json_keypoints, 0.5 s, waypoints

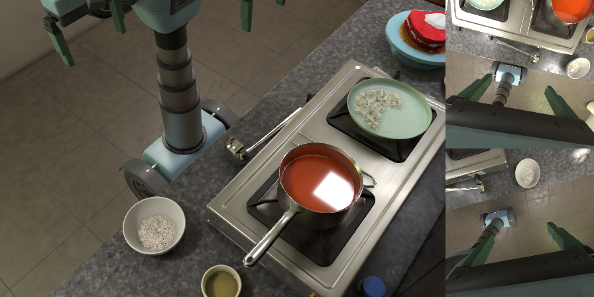R 262 -403 468, 0 0 -100, 0 -100 0, 110. L 413 -83 430, 0 0 -100, 0 -100 0, 110. Camera 826 -694 939, -39 44 -81, 76 65 -1
{"right": {"points": [262.2, -403.3, 588.2, 262.2, -338.4, 468.2, 262.2, -468.4, 468.3]}, "left": {"points": [413.5, -83.2, 550.2, 413.5, -148.3, 430.2, 413.5, -18.3, 430.2]}}

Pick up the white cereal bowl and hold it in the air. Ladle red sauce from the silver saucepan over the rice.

{"right": {"points": [263.8, -415.5, 556.9, 275.8, -354.3, 438.1, 267.9, -474.1, 436.3]}, "left": {"points": [416.9, -72.3, 526.8, 420.5, -137.1, 408.1, 407.9, -12.8, 405.6]}}
